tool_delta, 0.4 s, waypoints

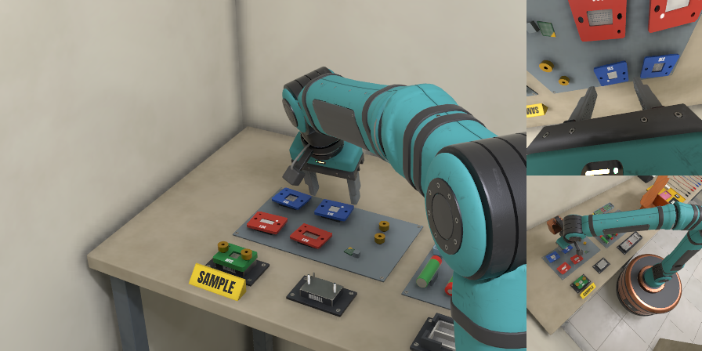R 90 754 1195, 15 94 31, -90 0 44, 66. Camera 806, -2 51 86, 100 4 0

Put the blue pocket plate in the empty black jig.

R509500522500499500500
